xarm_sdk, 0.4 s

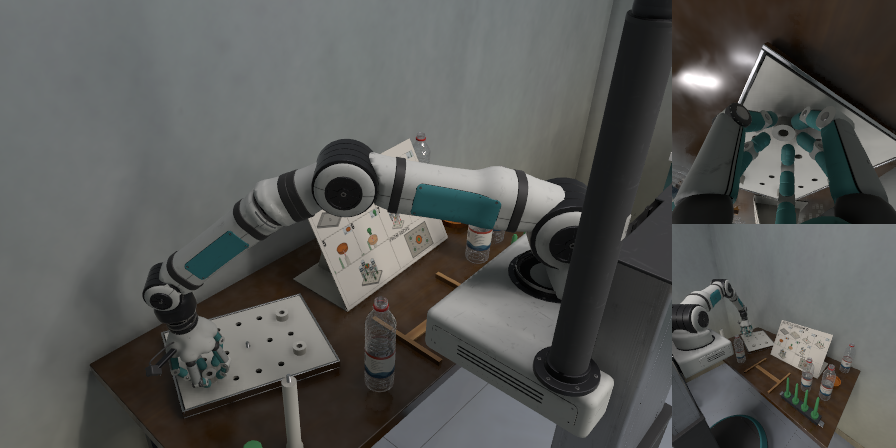R 575 391 45, -4 -19 -98, 72 -69 10, 35, tips 0 -26 146, 24 -5 145, 15 19 146, -10 24 146, -24 -8 147. Base. Camera -268 843 997, 60 -59 -54, -71 -70 -2
arm.set_servo_cartesian([574.9, 391.1, 45.2, 174.0, 9.3, 45.1])
arm.set_gripper_position(187)
arm.move_thumb(0.0, -26.2, 145.9)
arm.move_index(24.0, -4.8, 144.8)
arm.move_middle(14.8, 19.2, 146.0)
arm.move_ring(-10.4, 23.6, 146.0)
arm.move_little(-24.3, -8.3, 146.8)
base.move(0.0, 0.0, 0.0)

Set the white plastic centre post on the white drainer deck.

arm.set_servo_cartesian([554.0, 389.4, 111.9, 174.9, 8.0, 61.9])
arm.set_gripper_position(224)
arm.move_thumb(0.0, -29.4, 146.9)
arm.move_index(27.6, -8.6, 146.3)
arm.move_middle(16.8, 22.7, 147.0)
arm.move_ring(-16.6, 24.0, 146.2)
arm.move_little(-27.7, -8.7, 146.9)
base.move(-0.1, -0.1, 0.0)
